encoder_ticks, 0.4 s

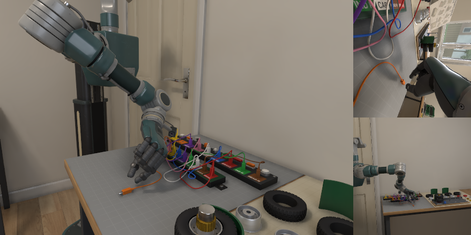R joints 99 46 -134 113 -139 95 -98, 478 -332 39, -24 -67 -70, 94 -33 -1, 6, tips 15 32 125, 16 62 125, 7 44 74, -10 40 66, -22 39 60. Torso joints 642. Base. Camera 810 -708 293, -50 84 -21, 86 52 3
3172,2576,526,3330,466,3131,938,6,15,32,125,16,62,125,7,44,74,-10,40,66,-22,39,60,642,0,0,2048

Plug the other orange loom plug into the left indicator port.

3167,2586,521,3325,462,3125,942,7,15,32,125,15,62,125,7,44,74,-10,40,66,-21,39,60,642,0,0,2048
